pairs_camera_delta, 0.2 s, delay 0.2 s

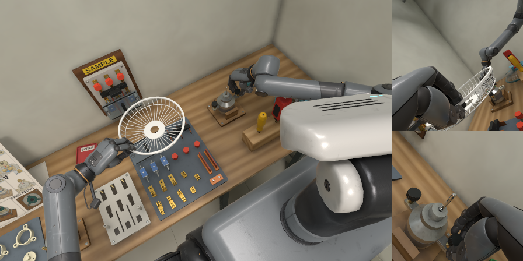R 176 -169 1033, 9 49 87, -70 -58 41, 20, tips 16 27 124, 25 64 125, 6 62 125, -13 41 67. L -215 63 793, 50 -12 86, -40 85 35, 0, tips 17 -42 123, 24 -54 124, 6 -51 124, -14 -43 57. Base. Camera 928, -9 -49 -87

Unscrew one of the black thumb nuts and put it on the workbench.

R: position x=+1 y=-1 z=-4 rotation rx=-1.6 ry=-5.8 rz=-10.3 grip=-18 thumb thumb_x=+2 thumb_y=+19 thumb_z=-5 index index_x=+0 index_y=-5 index_z=-2 middle middle_x=+0 middle_y=-6 middle_z=-3 ring ring_x=+0 ring_y=+0 ring_z=-3 | L: position x=+0 y=+0 z=+0 rotation rx=+0.1 ry=+0.1 rz=-0.1 grip=+1 thumb thumb_x=+9 thumb_y=-45 thumb_z=-32 index index_x=-3 index_y=+32 index_z=-22 middle middle_x=+0 middle_y=+28 middle_z=-23 ring ring_x=+0 ring_y=+0 ring_z=+0 | base forward=+0 left=+0 turn_left=+0.0
